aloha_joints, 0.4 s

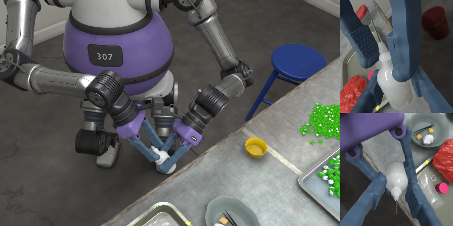R joints 73 -10 -67 67 -115 71 164, 518 214 161, 17 54 -82, 99 -10 14, 30. L joints 13 35 -6 116 -120 66 -51, 529 234 120, 63 -56 -54, -78 -44 -45, 31. Torso joints 146. Camera 994 308 863, -65 -7 -76, -11 99 0
[0.229, 0.606, -0.098, 2.032, -2.095, 1.151, -0.882, 0.31, 1.272, -0.175, -1.177, 1.174, -2.008, 1.243, 2.855, 0.30, 0.146]

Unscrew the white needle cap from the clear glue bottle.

[0.229, 0.606, -0.098, 2.032, -2.095, 1.151, -0.882, 0.22, 1.273, -0.175, -1.176, 1.174, -2.007, 1.245, 2.854, 0.00, 0.146]
